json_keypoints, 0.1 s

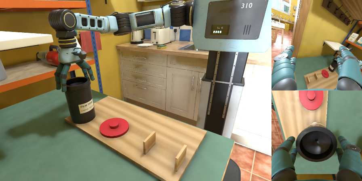R 526 -489 182, 0 0 -100, 99 -15 0, 110, tips 19 -64 131, 19 63 131, -19 63 131, -19 -63 131. L 486 122 507, 75 -65 -7, -59 -72 35, 112, tips 19 66 131, 19 -66 131, -19 -66 131, -19 66 131. Base. Camera 921 17 410, -78 -47 -42, -50 87 -5
{"right": {"points": [526.4, -489.9, 301.6, 461.9, -479.9, 181.8, 590.6, -498.9, 181.5], "thumb": [18.7, -63.6, 130.9], "index": [18.6, 62.7, 131.4], "middle": [-18.6, 63.3, 131.2], "ring": [-18.6, -62.9, 131.1]}, "left": {"points": [395.9, 200.9, 515.9, 447.1, 74.8, 530.6, 525.4, 169.9, 484.0], "thumb": [18.6, 66.1, 131.0], "index": [18.6, -66.1, 131.0], "middle": [-18.6, -66.1, 131.0], "ring": [-18.6, 66.2, 131.0]}, "base": [0.0, 0.0, 0.000]}

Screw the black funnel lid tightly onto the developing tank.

{"right": {"points": [526.3, -490.3, 302.1, 462.6, -480.5, 182.2, 589.6, -499.2, 181.9], "thumb": [18.7, -60.6, 130.9], "index": [18.6, 60.2, 131.4], "middle": [-18.6, 60.2, 131.2], "ring": [-18.6, -59.9, 131.1]}, "left": {"points": [395.8, 200.9, 515.8, 447.0, 74.8, 530.6, 525.3, 169.9, 484.0]}}
